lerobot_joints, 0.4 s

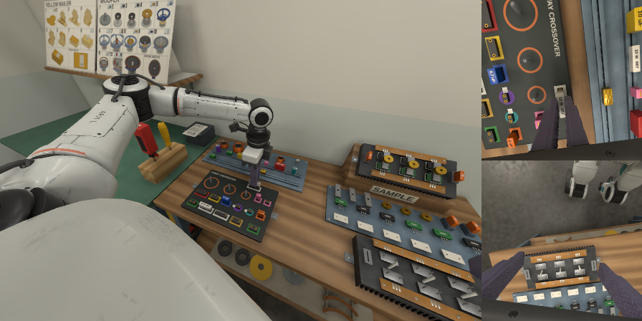R joints 125 47 -99 109 -62 98 -118, 392 -202 235, 0 0 -100, 0 100 0, 128. L joints 100 54 -106 101 94 -80 -28, 469 280 39, 0 0 -100, 96 28 0, 11. Torso joints 352. Base. Head 41 40. Camera 134 56 472, 58 50 -64, 66 -75 0
{"right_j1.pos": 124.8, "right_j2.pos": 47.2, "right_j3.pos": -99.3, "right_j4.pos": 109.2, "right_j5.pos": -62.5, "right_j6.pos": 97.8, "right_j7.pos": -117.9, "right_grip.pos": 100, "left_j1.pos": 99.6, "left_j2.pos": 53.7, "left_j3.pos": -106.2, "left_j4.pos": 100.6, "left_j5.pos": 94.1, "left_j6.pos": -80.4, "left_j7.pos": -27.9, "left_grip.pos": 8, "t1.pos": 351.8, "forward.pos": 0.0, "left.pos": 0.0, "turn_left.pos": 0.0, "pan.pos": 41.1, "tilt.pos": 39.9}

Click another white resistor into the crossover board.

{"right_j1.pos": 124.8, "right_j2.pos": 47.1, "right_j3.pos": -99.3, "right_j4.pos": 109.1, "right_j5.pos": -62.5, "right_j6.pos": 97.8, "right_j7.pos": -117.9, "right_grip.pos": 100, "left_j1.pos": 98.3, "left_j2.pos": 53.7, "left_j3.pos": -106.5, "left_j4.pos": 100.4, "left_j5.pos": 93.2, "left_j6.pos": -79.2, "left_j7.pos": -27.9, "left_grip.pos": 0, "t1.pos": 351.7, "forward.pos": 0.1, "left.pos": -0.1, "turn_left.pos": 0.0, "pan.pos": 41.1, "tilt.pos": 39.9}
